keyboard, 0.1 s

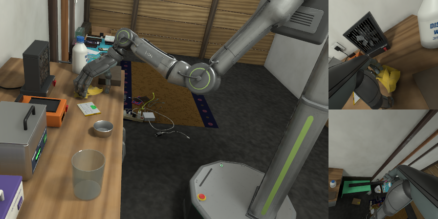R 53 -360 1466, 0 100 0, -87 0 50, 114, tips 18 -13 147, 25 124 148, 5 125 149, -15 125 145, -33 123 122. L -189 548 1025, 3 100 1, 94 -3 35, 89, tips 18 -9 148, 25 -118 146, 5 -113 146, -15 -103 145, -33 -104 130. Camera 1365, 8 50 86, 99 -17 0

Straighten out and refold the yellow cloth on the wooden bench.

L> f1 w1 z17 thumb 0 3 -1 index 0 5 2 middle 0 -4 0 ring 0 -4 0 little 0 -3 0
